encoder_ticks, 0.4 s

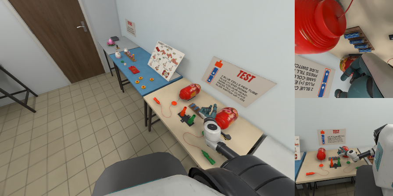R joints -34 48 102 -51 -43 -51, 365 -540 149, 66 -68 32, 44 0 -90, 10, tips 15 28 124, 15 64 125, 7 44 74, -10 40 66, -22 39 60. Torso joints 391. Base. Camera 73 -22 691, 64 -14 -75, -21 -98 0
1664,2594,3213,1471,1561,1464,10,15,28,124,15,64,125,7,44,74,-10,40,66,-22,39,60,391,0,0,2048

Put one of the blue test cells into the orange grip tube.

1758,2562,3239,1741,1550,1535,10,15,28,124,15,64,125,6,43,74,-10,40,66,-21,39,60,391,0,0,2048
